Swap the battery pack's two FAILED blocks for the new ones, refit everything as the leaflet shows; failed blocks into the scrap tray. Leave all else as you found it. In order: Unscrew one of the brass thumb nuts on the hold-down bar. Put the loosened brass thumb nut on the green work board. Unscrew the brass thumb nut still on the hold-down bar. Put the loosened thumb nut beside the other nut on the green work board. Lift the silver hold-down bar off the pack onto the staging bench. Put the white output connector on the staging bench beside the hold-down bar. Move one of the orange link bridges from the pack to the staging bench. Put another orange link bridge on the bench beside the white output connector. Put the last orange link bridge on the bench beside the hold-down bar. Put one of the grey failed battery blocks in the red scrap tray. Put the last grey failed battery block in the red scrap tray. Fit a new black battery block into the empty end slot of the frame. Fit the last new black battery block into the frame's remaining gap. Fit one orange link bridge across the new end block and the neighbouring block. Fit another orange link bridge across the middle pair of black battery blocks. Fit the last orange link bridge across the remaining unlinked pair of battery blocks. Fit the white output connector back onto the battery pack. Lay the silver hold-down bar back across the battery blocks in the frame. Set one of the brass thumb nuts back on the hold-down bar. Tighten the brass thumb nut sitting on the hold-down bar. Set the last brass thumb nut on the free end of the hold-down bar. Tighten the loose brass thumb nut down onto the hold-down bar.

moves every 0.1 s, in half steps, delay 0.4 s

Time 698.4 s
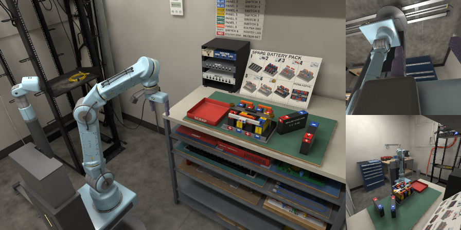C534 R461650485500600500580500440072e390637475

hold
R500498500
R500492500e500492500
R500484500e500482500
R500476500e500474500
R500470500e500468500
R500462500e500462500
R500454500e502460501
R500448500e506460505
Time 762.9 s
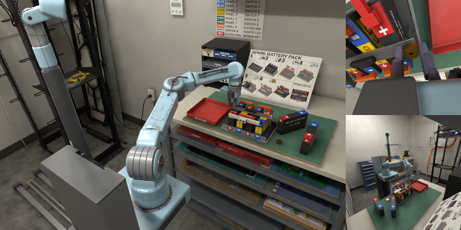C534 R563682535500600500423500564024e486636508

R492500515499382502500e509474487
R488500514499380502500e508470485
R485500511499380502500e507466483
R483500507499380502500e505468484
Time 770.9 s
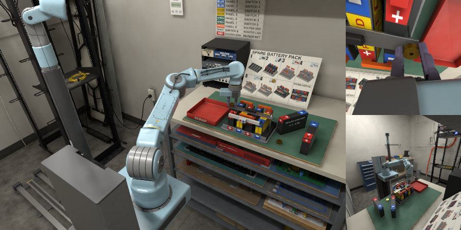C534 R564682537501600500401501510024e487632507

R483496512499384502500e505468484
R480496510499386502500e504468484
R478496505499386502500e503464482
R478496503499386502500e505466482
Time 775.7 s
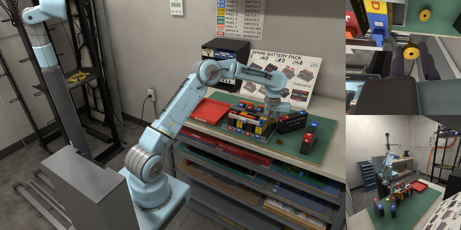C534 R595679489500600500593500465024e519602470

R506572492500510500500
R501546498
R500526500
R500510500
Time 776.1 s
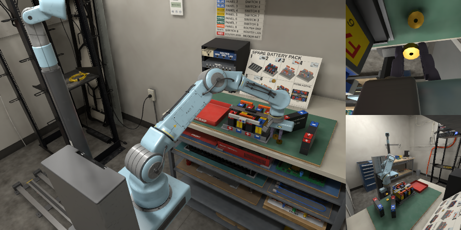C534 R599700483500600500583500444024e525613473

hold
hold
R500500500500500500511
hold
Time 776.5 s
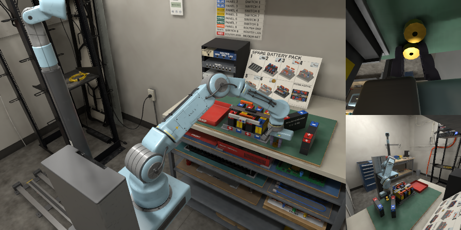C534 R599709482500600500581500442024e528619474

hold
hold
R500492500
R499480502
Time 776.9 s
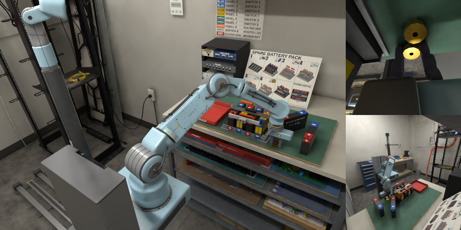C534 R599709482500600500581500442026e528619474

R495456506500504500495
R495430510500510500500
R493410519500520500482
R489400533500534500500e463468516
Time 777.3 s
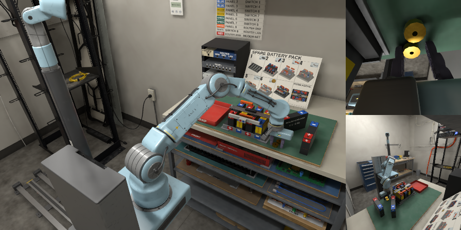C534 R599708482500600500581500442036e528619473

R485404538500542500485
R486422536500536500500
R490446530500534500500
R490470530500534500500
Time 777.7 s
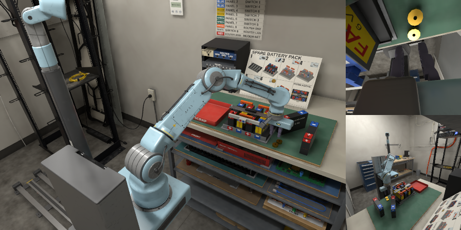C534 R598694485500600500576500435024e524612473

R484488545500546500508
R477496561500568500500
R472498578500584500514
R471502584500590500500e474544550
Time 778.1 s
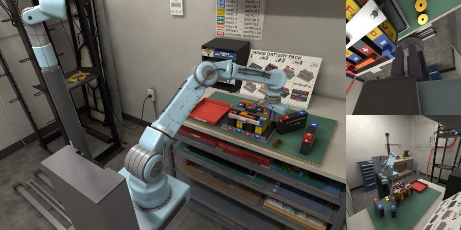C534 R595676493501600500552500415009e517607476

R473504582500590500503e477548547
R472506578500586500500e481546541
R475506562502570499500e487536531
R484506543502548499500
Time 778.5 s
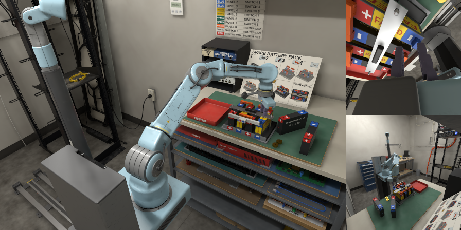C534 R590675507501600500502500400023e513612484

R493504525500528500500
R497502509
hold
R500500500502500499500
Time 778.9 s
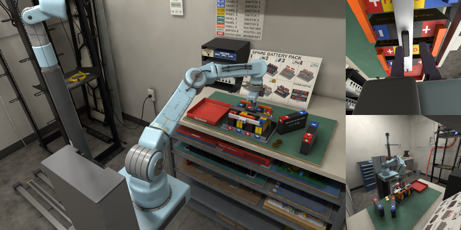C534 R584676522500600500447500415026e508621493

hold
hold
R499514498
R499528498
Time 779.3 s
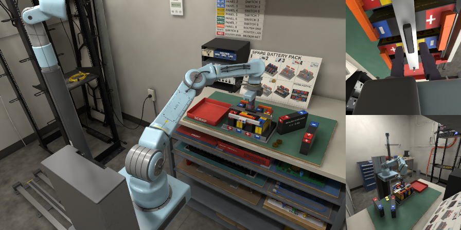C534 R583677524500600500440500420026e507623494

R497532497
R494526494
R494516495
hold
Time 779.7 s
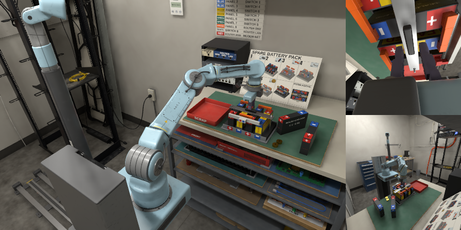C534 R583679524501600500440500420026e507624494

hold
R500500500501500502474
hold
hold
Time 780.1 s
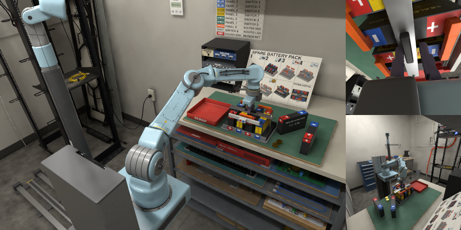C534 R583683523501600500440500420026e506625496

hold
hold
hold
hold
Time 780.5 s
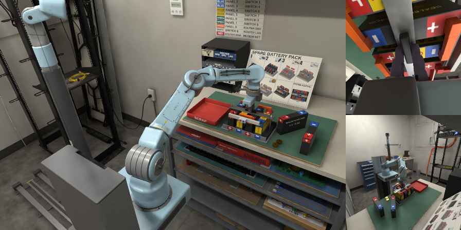C534 R583683523500600500440500420013e506625496

hold
R500492500
R500482500
R500472500
R500470500
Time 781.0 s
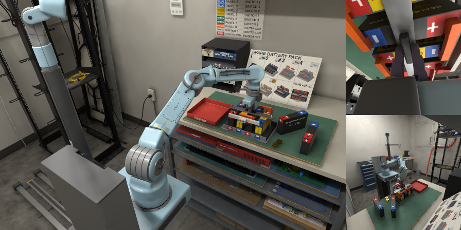C534 R583683523500600500440500420013e506625496

R500470500
R500476500
hold
R500496500
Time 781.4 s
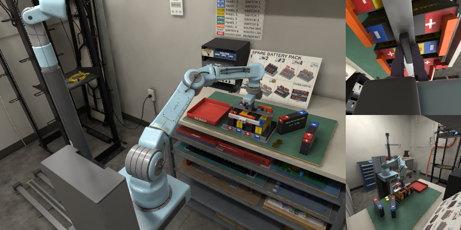C534 R583680523500600500440500420013e506624495

hold
hold
B500504500
B501513500
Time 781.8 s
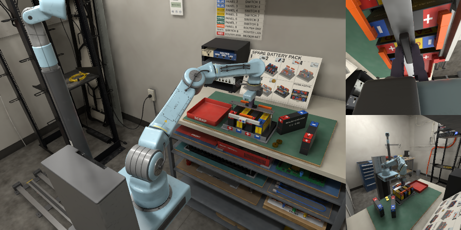C534 R583676523500600500440500420013e507622494

R498498501 B501527500
B500540500
B500550500
B501556500
B501558500
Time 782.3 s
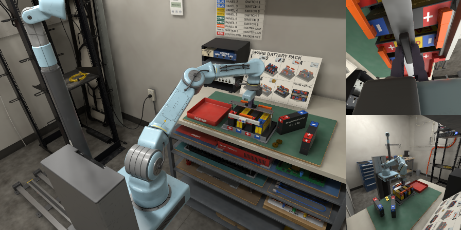C534 R581676524500600501440500420013e505622495

B500558500
B501552500
B501545500
B500532500
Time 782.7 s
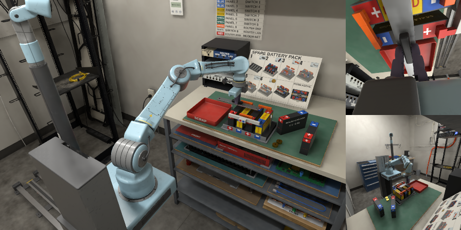C534 R565676537500600500440500420013e489622508

B500519500
hold
hold
hold
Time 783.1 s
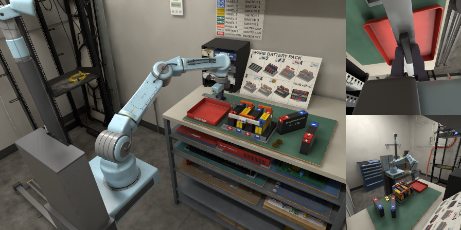C534 R546676551500600500440500420013e470622522

hold
hold
hold
R490494509500492500500
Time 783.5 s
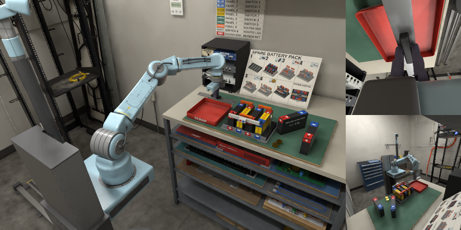C534 R542676554500600500440500420013e466622525

R479490519500482500500
R474490525500480500500
R473494527500478500500
R465506536500470500500
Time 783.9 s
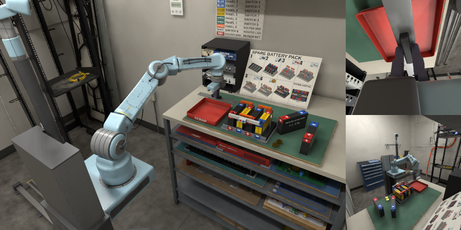C534 R543676554500600500440500420013e466622524

R453518546500462500500
R435530562500448500500
R424538574500438500500
R418542580500432500500e453516529
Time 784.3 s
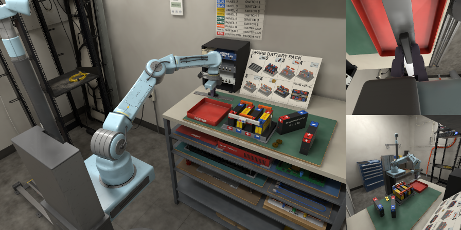C534 R537675559500600501452500412013e463620526

R416546582500430500500
R416546582500432500500
R418542582500432500500
R416546582500430500500
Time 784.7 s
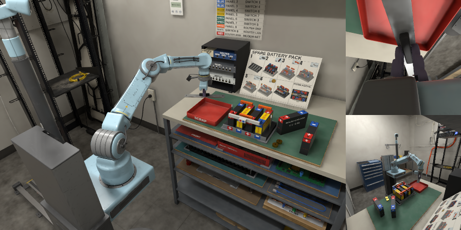C534 R524681571500600500488500401013e455620530

R420548579500432500500
R429546568500442500500
R444544555500454500500
R464550534500470500500
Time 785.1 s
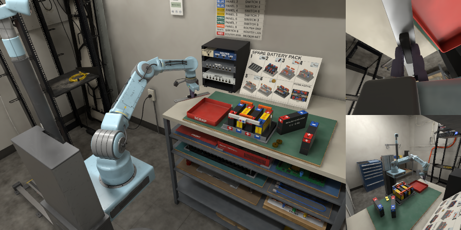C534 R506691589500600500540500408013e446625535

R483554518500486500500
R494542506500496500500
R498524501
R499510498
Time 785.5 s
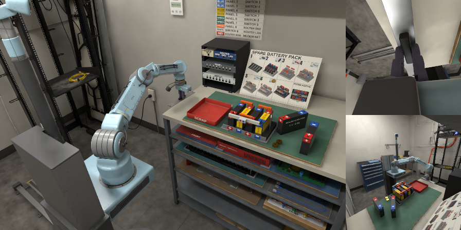C534 R490701604500600500575500434013e443635539

hold
R500500500500500500500
hold
hold
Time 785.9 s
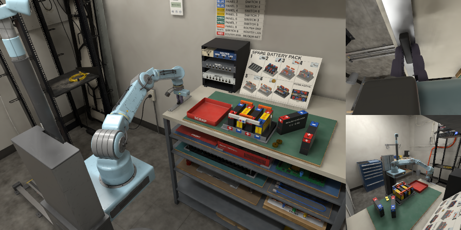C534 R488711606500600499580500440013e443641541

R500502500500500500513
hold
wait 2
R500498500
R500486500
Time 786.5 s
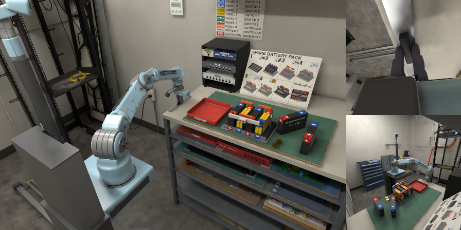C534 R488711606500600500580500440013e443641541

R498470501
R501456496500502500500e491478499
R510448486500506500491
R529454466500516500500
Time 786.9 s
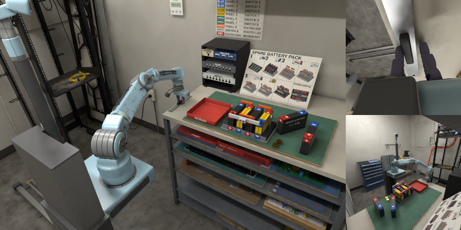C534 R488711606500600500580500440026e443641541

R549466441500526500485
R562472422500534500500
R567468412500538500500
R572468409500540500500
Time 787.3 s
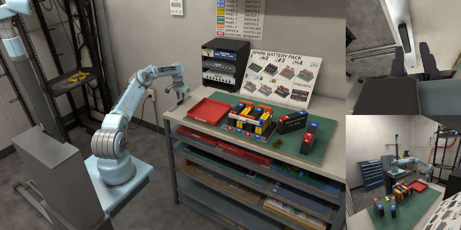C534 R488702605500600500579500438026e442636540

R576470407500542500506e522464476
R574470408498542501500
R572470407498540501508
R574470406500540500500
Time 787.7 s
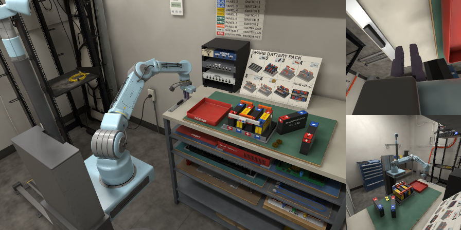C534 R501695590500600500561500421011e443624536

R574470406500542500503
R572470409500542500500e540488475
R574468408500540500504
R574470406498540501500
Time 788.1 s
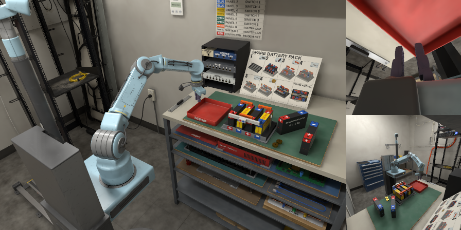C534 R516689572500600500537500407019e450616530

R574470406498540501503
R568474414500538500500
R560476423500534500500
R548486439500528500500e537510478
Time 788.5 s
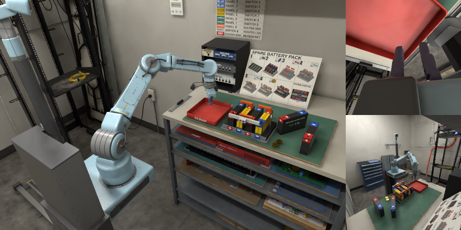C534 R534682549500600501503501400028e459612524

R541494450499524498500
R547500442499526498500
R557500426500532500500
R560504423500532500500
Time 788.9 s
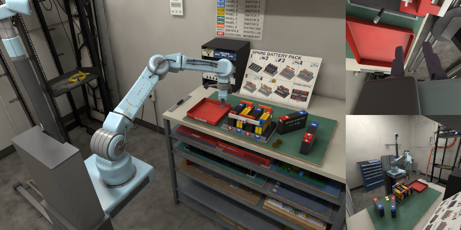C534 R549676531499600500475500403031e470611516

R553508434500528500500
R538506453500522500500
R524506470500514500500
R512504486500506500500
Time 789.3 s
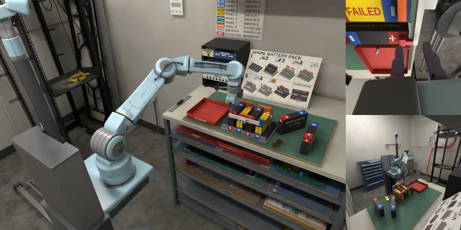C534 R560675517500600500455500411031e479615511

hold
hold
hold
R498514501
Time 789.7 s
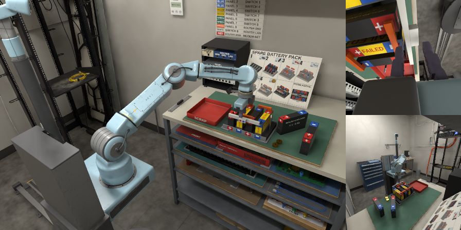C534 R569677506500600500441500420031e488618504

R498530501e498518513
R498536499
R497530497
R497516497
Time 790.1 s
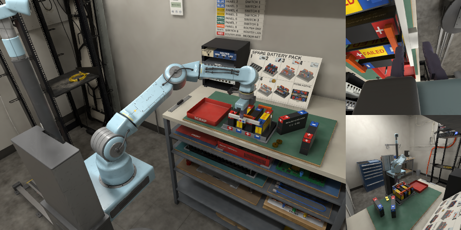C534 R569677506500600500440500420031e488619504

hold
hold
R500502500500500500469
hold
